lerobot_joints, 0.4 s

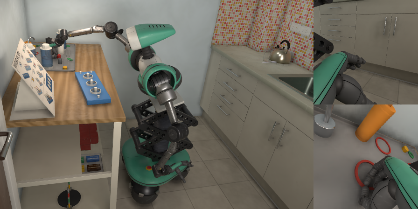R joints -28 138 24 62 -72 46 -137, 721 -492 841, 0 0 -100, 83 -55 0, 0, tips 17 36 106, 19 53 108, 7 44 65, -10 41 59, -21 40 53. L joints -2 41 -48 65 67 -94 -121, -112 351 380, -77 32 -55, 60 63 -48, 96, tips 15 12 123, 21 -106 124, 4 -106 125, -13 -107 122, -28 -104 102. Torso joints 79. Base. Camera 579 1476 1532, -31 -83 -47, -95 28 12
{"right_j1.pos": -27.8, "right_j2.pos": 137.9, "right_j3.pos": 23.9, "right_j4.pos": 62.0, "right_j5.pos": -71.7, "right_j6.pos": 46.2, "right_j7.pos": -137.0, "right_grip.pos": 0, "right_thumb_x.pos": 17.4, "right_thumb_y.pos": 36.4, "right_thumb_z.pos": 106.3, "right_index_x.pos": 19.0, "right_index_y.pos": 52.7, "right_index_z.pos": 108.0, "right_middle_x.pos": 6.7, "right_middle_y.pos": 43.8, "right_middle_z.pos": 65.4, "right_ring_x.pos": -9.8, "right_ring_y.pos": 40.6, "right_ring_z.pos": 58.8, "right_little_x.pos": -21.5, "right_little_y.pos": 40.0, "right_little_z.pos": 53.1, "left_j1.pos": -2.3, "left_j2.pos": 41.0, "left_j3.pos": -47.9, "left_j4.pos": 65.1, "left_j5.pos": 67.3, "left_j6.pos": -94.1, "left_j7.pos": -121.4, "left_grip.pos": 100, "left_thumb_x.pos": 15.1, "left_thumb_y.pos": 12.0, "left_thumb_z.pos": 123.1, "left_index_x.pos": 21.1, "left_index_y.pos": -105.7, "left_index_z.pos": 124.2, "left_middle_x.pos": 4.0, "left_middle_y.pos": -106.2, "left_middle_z.pos": 125.3, "left_ring_x.pos": -12.5, "left_ring_y.pos": -106.9, "left_ring_z.pos": 121.5, "left_little_x.pos": -28.1, "left_little_y.pos": -104.4, "left_little_z.pos": 102.2, "t1.pos": 78.9, "forward.pos": 0.0, "left.pos": 0.0, "turn_left.pos": 0.0}

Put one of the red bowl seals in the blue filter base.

{"right_j1.pos": -27.9, "right_j2.pos": 136.4, "right_j3.pos": 27.8, "right_j4.pos": 61.2, "right_j5.pos": -74.3, "right_j6.pos": 49.2, "right_j7.pos": -137.5, "right_grip.pos": 0, "right_thumb_x.pos": 18.4, "right_thumb_y.pos": 40.6, "right_thumb_z.pos": 104.1, "right_index_x.pos": 20.0, "right_index_y.pos": 49.3, "right_index_z.pos": 105.4, "right_middle_x.pos": 6.7, "right_middle_y.pos": 44.8, "right_middle_z.pos": 64.4, "right_ring_x.pos": -9.8, "right_ring_y.pos": 41.6, "right_ring_z.pos": 57.8, "right_little_x.pos": -21.1, "right_little_y.pos": 40.2, "right_little_z.pos": 52.8, "left_j1.pos": -2.3, "left_j2.pos": 41.1, "left_j3.pos": -47.8, "left_j4.pos": 65.3, "left_j5.pos": 67.3, "left_j6.pos": -94.1, "left_j7.pos": -121.3, "left_grip.pos": 100, "left_thumb_x.pos": 15.1, "left_thumb_y.pos": 12.0, "left_thumb_z.pos": 123.1, "left_index_x.pos": 21.1, "left_index_y.pos": -105.7, "left_index_z.pos": 124.2, "left_middle_x.pos": 4.0, "left_middle_y.pos": -106.2, "left_middle_z.pos": 125.3, "left_ring_x.pos": -12.5, "left_ring_y.pos": -106.9, "left_ring_z.pos": 121.5, "left_little_x.pos": -28.1, "left_little_y.pos": -104.4, "left_little_z.pos": 102.2, "t1.pos": 78.6, "forward.pos": 0.0, "left.pos": 0.0, "turn_left.pos": 0.0}
